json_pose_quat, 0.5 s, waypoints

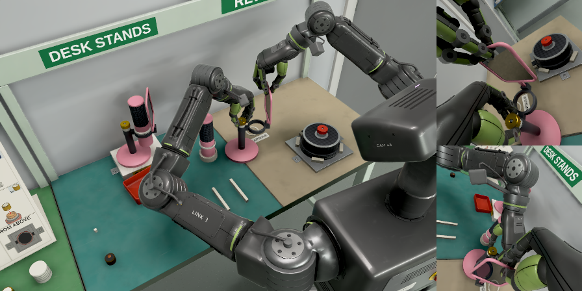R 502 16 1036, -1 6 -100, 40 91 5, 0, tips 14 38 124, 23 52 126, 6 55 125, -10 43 56, -22 42 50. L 523 89 932, 0 -1 -100, -39 92 -1, 17, tips 15 -30 124, 23 -62 125, 6 -61 125, -10 -42 56, -22 -41 51. Base. Camera -218 433 1647, 67 -24 -71, -38 -92 -4
{"right": {"position": [0.502, 0.016, 1.036], "rotation": [0.010, -0.204, -0.978, -0.027], "gripper": 0.000, "thumb": [0.014, 0.038, 0.124], "index": [0.023, 0.052, 0.126], "middle": [0.006, 0.055, 0.125], "ring": [-0.010, 0.043, 0.056], "little": [-0.022, 0.042, 0.050]}, "left": {"position": [0.523, 0.089, 0.932], "rotation": [0.002, -0.199, 0.980, -0.004], "gripper": 0.017, "thumb": [0.015, -0.030, 0.124], "index": [0.023, -0.062, 0.125], "middle": [0.006, -0.061, 0.125], "ring": [-0.010, -0.042, 0.056], "little": [-0.022, -0.041, 0.051]}, "base": [0.000, 0.000, 0.000]}

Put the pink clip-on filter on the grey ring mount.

{"right": {"position": [0.502, 0.012, 1.032], "rotation": [0.013, -0.193, -0.981, -0.024], "thumb": [0.017, 0.057, 0.117], "index": [0.021, 0.042, 0.122], "middle": [0.006, 0.047, 0.121], "little": [-0.021, 0.041, 0.051]}, "left": {"position": [0.523, 0.089, 0.928], "rotation": [0.002, -0.200, 0.980, -0.003], "gripper": 0.002, "thumb": [0.018, -0.047, 0.119], "index": [0.022, -0.053, 0.122], "middle": [0.006, -0.054, 0.122], "ring": [-0.010, -0.043, 0.056], "little": [-0.021, -0.041, 0.051]}}
